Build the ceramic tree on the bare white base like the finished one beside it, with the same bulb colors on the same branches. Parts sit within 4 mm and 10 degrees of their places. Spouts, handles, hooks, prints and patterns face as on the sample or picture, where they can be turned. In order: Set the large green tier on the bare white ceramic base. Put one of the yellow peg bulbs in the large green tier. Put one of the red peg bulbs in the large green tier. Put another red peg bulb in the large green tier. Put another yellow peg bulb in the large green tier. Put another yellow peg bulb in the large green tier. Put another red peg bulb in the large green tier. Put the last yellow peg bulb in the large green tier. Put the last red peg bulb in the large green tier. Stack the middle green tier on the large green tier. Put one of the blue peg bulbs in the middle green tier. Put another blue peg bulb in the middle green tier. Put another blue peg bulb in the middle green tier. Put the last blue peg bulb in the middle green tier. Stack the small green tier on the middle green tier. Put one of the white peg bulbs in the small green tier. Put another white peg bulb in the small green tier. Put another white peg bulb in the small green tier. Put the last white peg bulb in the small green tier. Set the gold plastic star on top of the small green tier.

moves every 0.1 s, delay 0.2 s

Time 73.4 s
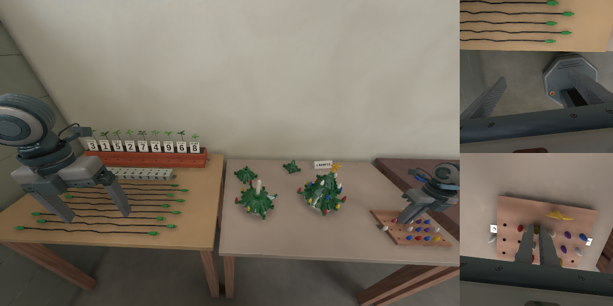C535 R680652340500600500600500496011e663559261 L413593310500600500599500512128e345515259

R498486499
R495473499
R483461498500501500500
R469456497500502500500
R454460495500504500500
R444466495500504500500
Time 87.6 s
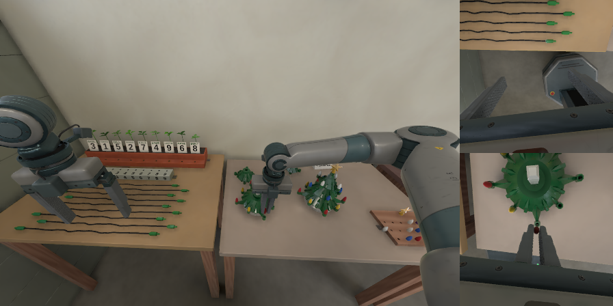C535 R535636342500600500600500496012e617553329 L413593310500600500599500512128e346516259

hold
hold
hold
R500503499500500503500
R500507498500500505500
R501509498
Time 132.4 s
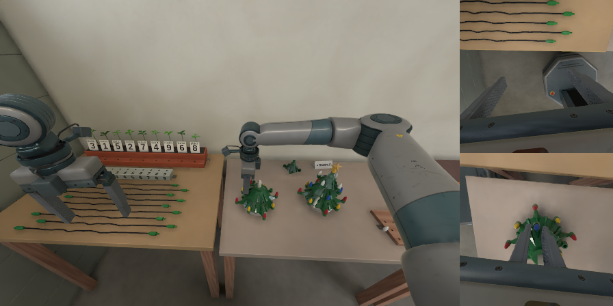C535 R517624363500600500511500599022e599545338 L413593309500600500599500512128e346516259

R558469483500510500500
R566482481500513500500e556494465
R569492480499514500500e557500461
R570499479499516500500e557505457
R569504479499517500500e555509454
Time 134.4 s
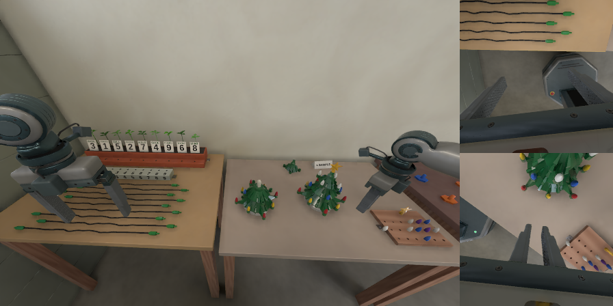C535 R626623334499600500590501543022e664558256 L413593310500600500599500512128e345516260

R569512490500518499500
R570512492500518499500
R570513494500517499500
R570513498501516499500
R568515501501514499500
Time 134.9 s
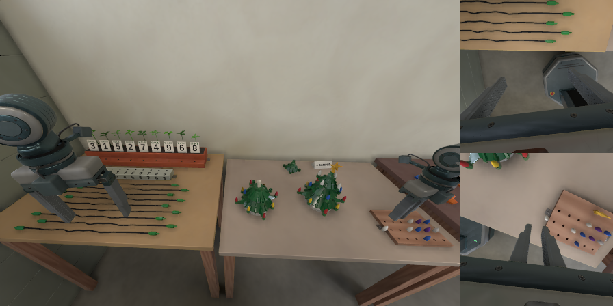C535 R655629330499600499599501517022e665560245 L413593310500600500599500512128e345516260

R566520504501512499500
R557530505500509499500
R543542504500506498500
R526545503500503498500
R512539501
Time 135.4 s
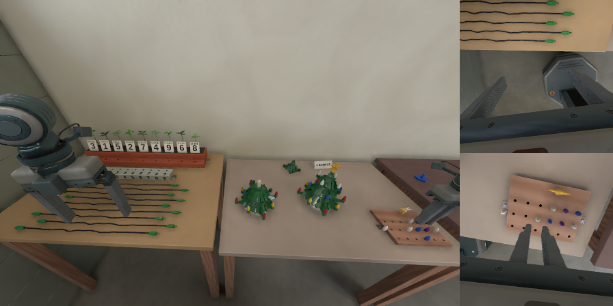C535 R683639331498600500600502498022e664560250 L413593310500600500599500512128e345516260

R504526501
hold
R499504500
hold
hold
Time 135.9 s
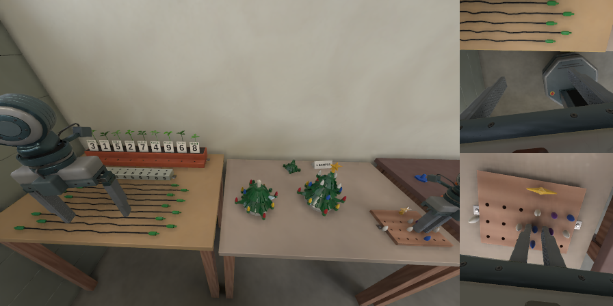C535 R688652331500600500600500496022e664560254 L413593310500600500599500512128e345516260

hold
R499498499
hold
R498498499
R497497500
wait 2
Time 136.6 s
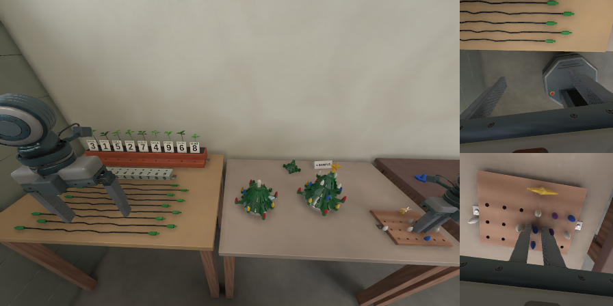C535 R688652331500600500600500496022e664560253 L413593310500600500599500512128e345516260

hold
R499499499500501500489
hold
hold
hold
R500497499
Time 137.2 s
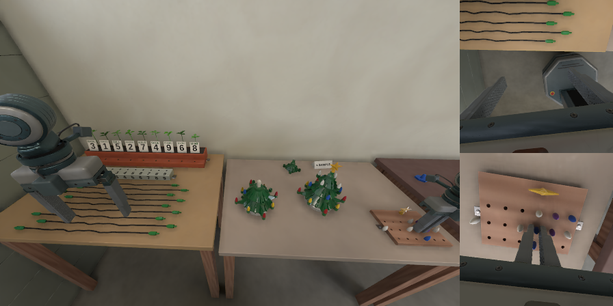C535 R687652331500600500600500495012e664560253 L413593310500600500599500512128e345516260

R499486499
R496472499
R483459501e501502489
R468454503e500502489
R451458507e500502493
R441464508e499500499
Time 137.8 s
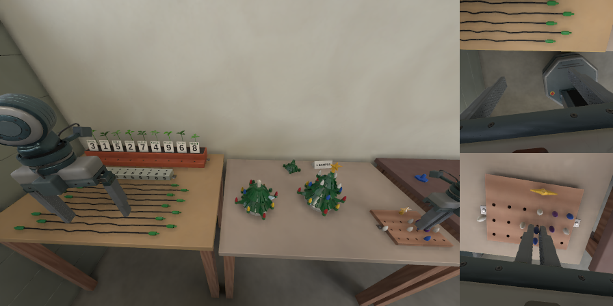C535 R685643332500600500600500495012e664560250 L413592310500600500599500512128e345516260

R435472509
R433477509
R431481510
R430484510
R429486510
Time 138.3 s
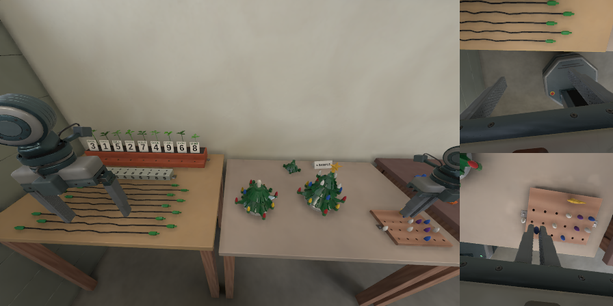C535 R660630336501600500600499495012e664559251 L413593310500600500599500512128e345516260

R428487509
R428488510
R429489510
R429490510
R429491511e486487544
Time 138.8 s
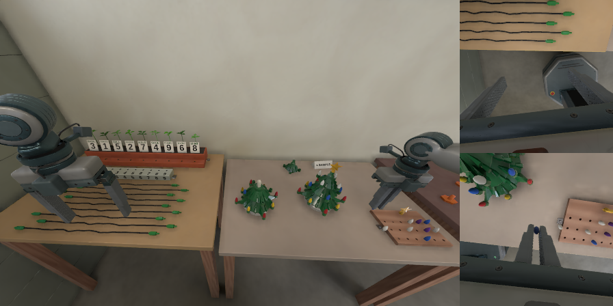C535 R630624340501600500600499495012e662556264 L413593310500600500599500512128e345516260

R429491514
R431491518
R433492523
R434492526
R435493529e465484559
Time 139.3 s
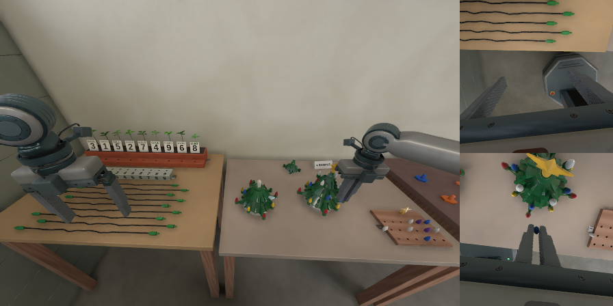C535 R601621347501600500600499495012e655551286 L413593310500600500599500512128e345516260

R435493529
R435493530501499501500
R435493530
R435495530
R435496530
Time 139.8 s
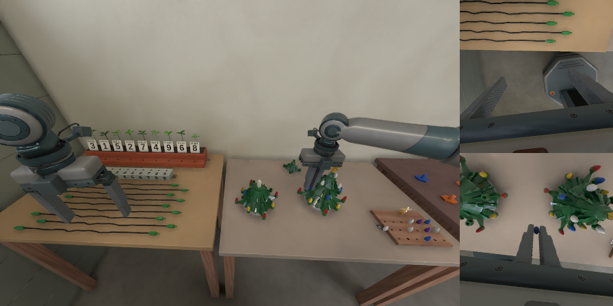C535 R573618359501600500600499496012e638545310 L413593310500600500599500512128e346516259

R435498530e445494546
R436500530e444495542
R437504529e442498539
R439508528e442502535
R450514523
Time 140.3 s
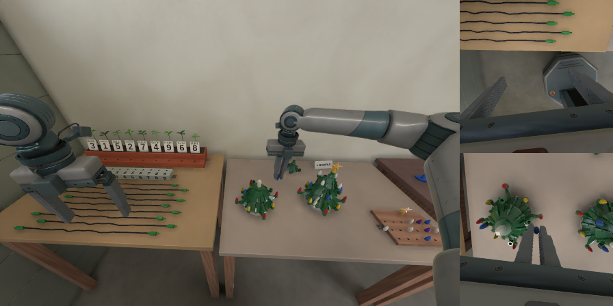C535 R546617373501600500600499496012e615543330 L413593310500600500599500512128e346516259

R464518516
R481515508
hold
hold
hold
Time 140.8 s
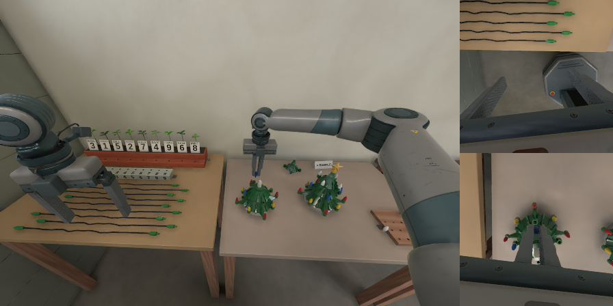C535 R528623381501600499600499496012e601545337 L414593309500600500599500512128e346516259

hold
hold
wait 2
R502500499
R503500499
hold
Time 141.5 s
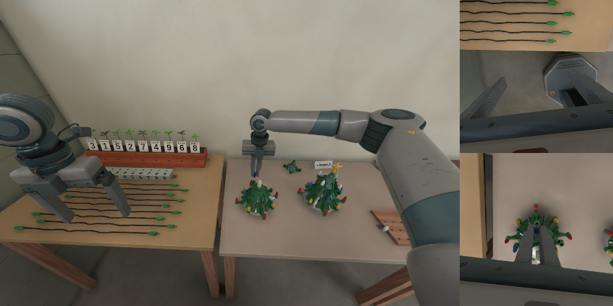C535 R528623381500600500600500496012e601546337 L413593310500600500599500512128e346516259

hold
hold
R500506499
R500512498
R500518498
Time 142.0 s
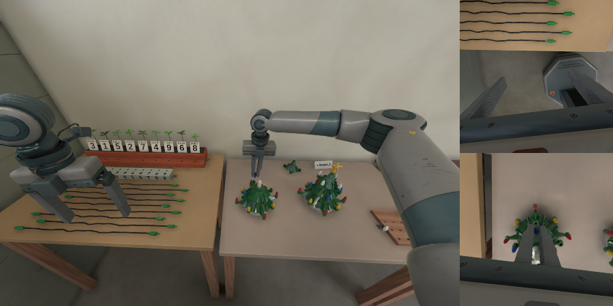C535 R529624381500600500600500496012e601546337 L413593310500600500599500512128e346516259

R500518498
R500515499
R500510500
R501506499
R501503499
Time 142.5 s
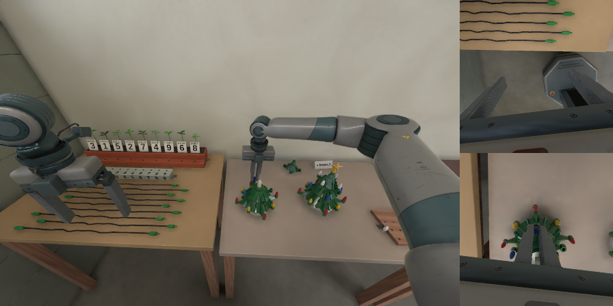C535 R528631381500600500600500496012e601550338 L413593310500600500599500512128e346516259

hold
hold
hold
R501499499500500500510
hold
hold
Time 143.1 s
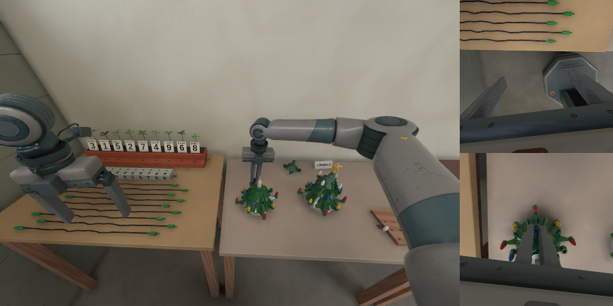C535 R529632381500600500600500496014e601551338 L413593310500600500599500512128e346516259

hold
R500497499
R500486499
R503473498
R516467491
R531469483e531483483
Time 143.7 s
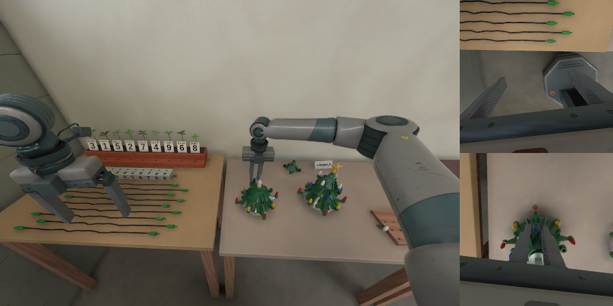C535 R529628380500600500600500496022e601549337 L413593309500600500599500512128e346516259

R548477474e546487474
R557485469e553493468
R563492465e557498462
R564496465
R564498465
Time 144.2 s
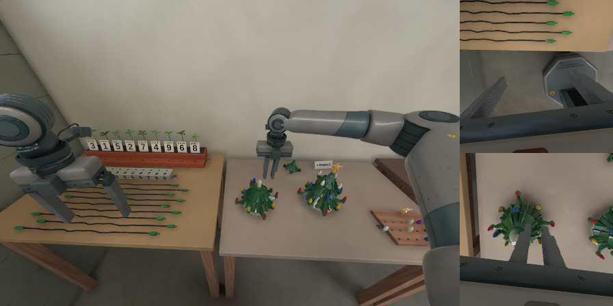C535 R547619371500600501600500496022e620544326 L413593310500600500599500512128e346516259

R564500465
R564501465
R564502465
R564503465
R563504464e539509441
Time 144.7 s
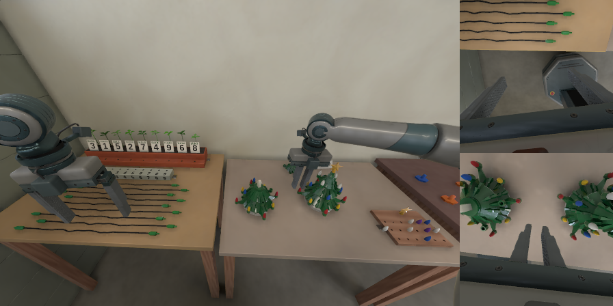C535 R574620356500600501600500496022e643547305 L413593310500600500599500512128e345516259

R563504465
R563505466
R565505470
R567506474
R569505479
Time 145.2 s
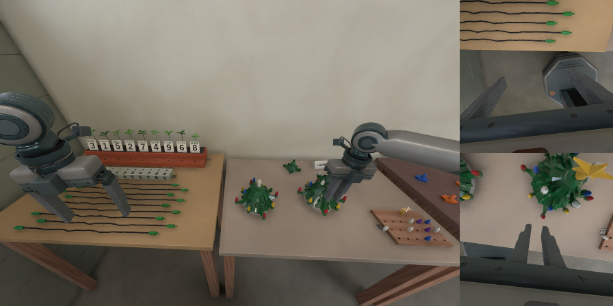C535 R601621342499600500600501496022e658552278 L413592310500600500599500512128e345516259

R570505482
R571506484
R570507484
R570508484
R570509484
